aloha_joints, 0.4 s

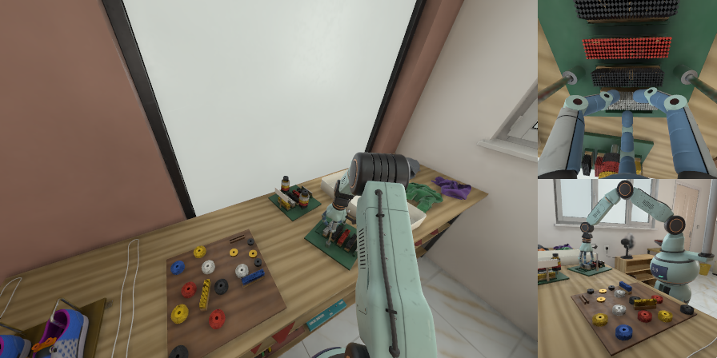R joints 39 50 86 7 37 -124, 449 -374 59, 6 -2 -100, 19 98 -1, 29, tips 0 -21 146, 17 8 144, -23 14 147. Torso joints 311. Base. Camera 49 171 780, 73 -36 -58, -44 -90 0
[0.686, 0.872, 1.493, 0.120, 0.651, -2.158, 0.20, 0.000, -0.021, 0.146, 0.017, 0.008, 0.144, -0.023, 0.014, 0.147, 0.311, 0.000, 0.000, 0.000]

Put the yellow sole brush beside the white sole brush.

[0.672, 0.712, 1.548, 0.106, 0.753, -2.148, 0.25, 0.000, -0.025, 0.147, 0.021, 0.012, 0.146, -0.023, 0.014, 0.146, 0.311, 0.000, 0.000, 0.000]
